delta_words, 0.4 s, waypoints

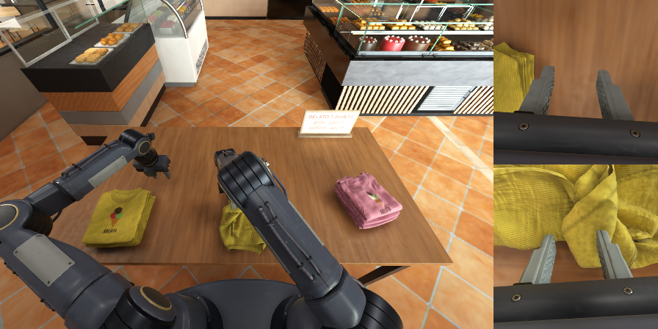R -60 736 436, 5 98 -19, 27 -19 -94, 42. L -340 636 497, 0 98 20, 100 0 0, 44. Base. Head 0 49. Camera 1593, 0 75 66, 100 0 0

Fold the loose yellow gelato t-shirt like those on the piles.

R left 1 down 16 tipnear 1 L right 0 B500500500 E501500
